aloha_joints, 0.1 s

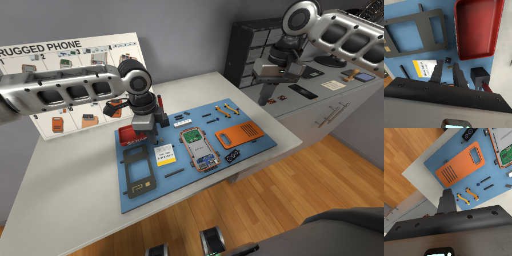R joints 85 68 -71 107 93 -104 -127, 406 -329 141, -1 1 -100, 24 97 1, 0. L joints 89 19 -95 94 89 -85 -28, 430 27 46, 0 0 -100, 97 -23 0, 24. Torso joints 383. Base. Head -15 47. Camera 117 -21 405, 65 -17 -74, -26 -97 0
[1.554, 0.332, -1.652, 1.645, 1.549, -1.482, -0.490, 0.22, 1.479, 1.189, -1.248, 1.875, 1.620, -1.808, -2.217, 0.00, 0.383, 0.000, 0.000, 0.000, -0.260, 0.828]

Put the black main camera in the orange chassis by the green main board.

[1.554, 0.331, -1.652, 1.644, 1.549, -1.482, -0.489, 0.22, 1.478, 1.189, -1.249, 1.883, 1.608, -1.806, -2.208, 0.00, 0.383, 0.000, 0.000, 0.000, -0.262, 0.828]
